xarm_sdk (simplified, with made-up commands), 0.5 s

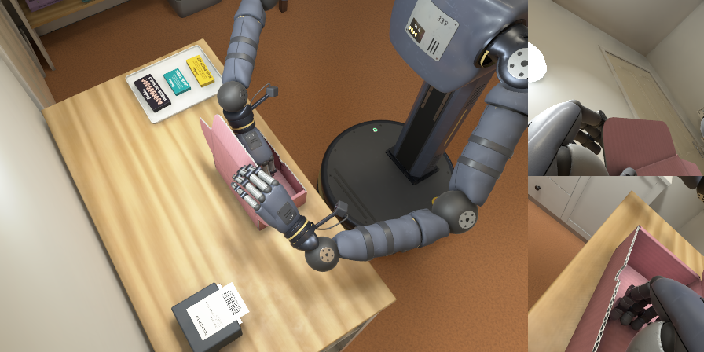R 559 -30 797, 1 1 -100, 0 100 1, 49, tips 16 12 124, 21 76 125, 4 78 125, -13 79 122, -28 82 109. L 651 79 999, 25 -93 -26, -15 23 -96, 29, tips 20 -29 123, 20 -72 124, 4 -75 124, -12 -79 121, -27 -81 109. Base. Camera 865 504 1891, -24 -41 -88, -85 52 -1
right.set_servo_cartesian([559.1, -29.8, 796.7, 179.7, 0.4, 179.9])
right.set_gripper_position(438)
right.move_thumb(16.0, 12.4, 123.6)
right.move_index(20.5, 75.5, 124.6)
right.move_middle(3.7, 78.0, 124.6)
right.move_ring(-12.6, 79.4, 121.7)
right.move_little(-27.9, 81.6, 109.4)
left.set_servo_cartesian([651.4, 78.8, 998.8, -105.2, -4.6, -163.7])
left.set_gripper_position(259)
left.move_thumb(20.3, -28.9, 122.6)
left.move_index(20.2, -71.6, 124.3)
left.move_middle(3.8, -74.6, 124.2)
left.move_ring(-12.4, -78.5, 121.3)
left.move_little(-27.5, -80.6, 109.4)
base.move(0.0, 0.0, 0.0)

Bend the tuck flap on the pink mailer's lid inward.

right.set_servo_cartesian([557.5, -31.6, 777.5, 178.8, -0.1, 180.1])
right.set_gripper_position(427)
right.move_thumb(15.2, 16.2, 123.9)
right.move_index(20.7, 78.6, 125.2)
right.move_middle(3.8, 78.3, 125.3)
right.move_ring(-12.6, 79.6, 121.7)
right.move_little(-28.0, 81.7, 109.4)
left.set_servo_cartesian([642.4, 73.2, 992.4, -106.1, 21.1, -161.6])
left.set_gripper_position(115)
left.move_thumb(16.2, -34.6, 121.7)
left.move_index(20.7, -65.4, 124.1)
left.move_middle(4.4, -68.9, 124.6)
left.move_ring(-12.5, -68.6, 121.4)
left.move_little(-27.7, -70.6, 109.5)
